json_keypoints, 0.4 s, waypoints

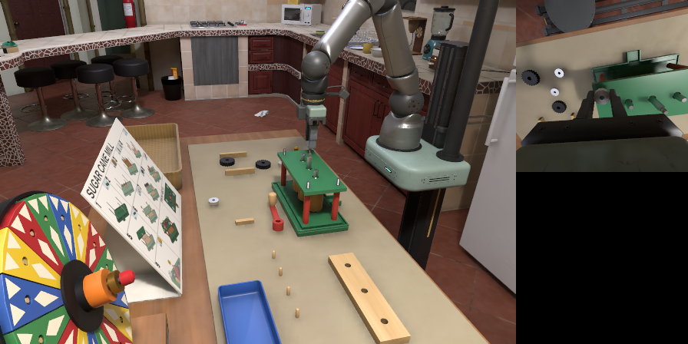R 466 187 170, -1 0 -100, 8 100 0, 28. Base. Camera 854 1173 592, -20 -87 -45, -98 22 1
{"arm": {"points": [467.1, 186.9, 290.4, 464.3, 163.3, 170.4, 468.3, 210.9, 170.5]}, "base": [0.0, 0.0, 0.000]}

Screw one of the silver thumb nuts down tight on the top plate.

{"arm": {"points": [466.9, 186.8, 286.4, 465.5, 177.1, 166.4, 467.1, 197.1, 166.5]}, "base": [0.1, 0.6, 0.000]}
